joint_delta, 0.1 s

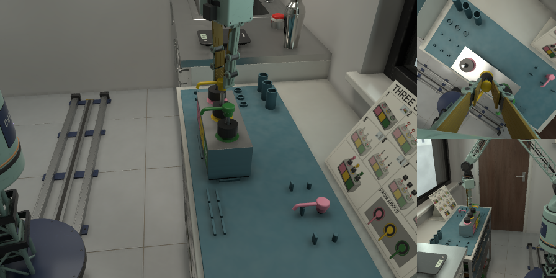R joints 15 38 105 0 37 -32, 754 -196 248, 0 0 -100, 29 -96 0, 32. Torso joints 224. Base. Camera 413 -1088 716, 26 77 -58, 95 -31 0

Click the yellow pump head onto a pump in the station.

R500504506500485506468 B500500500
